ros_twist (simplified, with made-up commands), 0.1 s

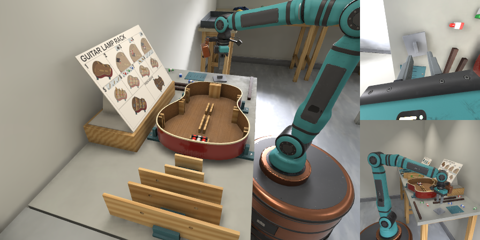R 402 -346 80, 1 1 -100, -1 100 1, 34. Camera 636 788 549, 0 -80 -60, -100 1 -2

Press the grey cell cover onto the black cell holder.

twist: {linear: {x: 0.000, y: -0.012, z: -0.066}, angular: {x: 0.00, y: 0.00, z: 0.00}}
gripper: {position: 0.034}
